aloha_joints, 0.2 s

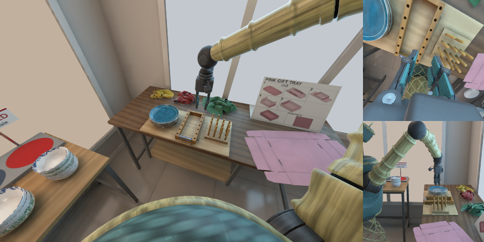R joints 152 33 26 116 -47 -60 66, 643 -226 229, 0 0 -100, -42 -91 0, 33. Torso joints 556. Base. Head -11 43. Camera 131 -16 610, 72 -14 -68, -19 -98 0
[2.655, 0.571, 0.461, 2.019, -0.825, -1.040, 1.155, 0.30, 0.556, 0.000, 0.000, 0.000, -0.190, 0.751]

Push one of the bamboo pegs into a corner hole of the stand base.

[2.653, 0.615, 0.401, 1.985, -0.866, -1.045, 1.137, 0.27, 0.557, 0.000, 0.000, 0.000, -0.190, 0.751]
